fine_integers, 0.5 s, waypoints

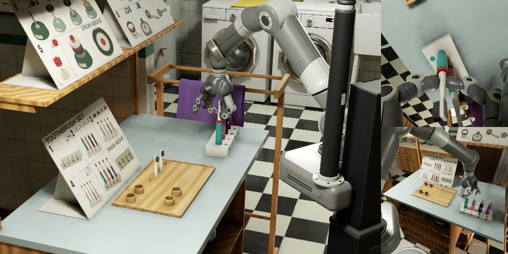R 645 63 1010, 6 -6 -100, 97 23 5, 6, tips 0 -19 157, 30 101 174, 0 11 159, -30 103 173. Camera -1172 1296 1867, 79 -48 -38, -52 -86 0
64541,6276,101041,18918,23968,-178,648,0,-1882,15653,3034,10103,17411,0,1096,15894,-3034,10290,17343

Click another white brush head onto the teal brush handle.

64544,6278,100641,18861,23978,-110,0,0,-1097,15333,3034,10067,17430,0,-254,15209,-3034,10803,16963
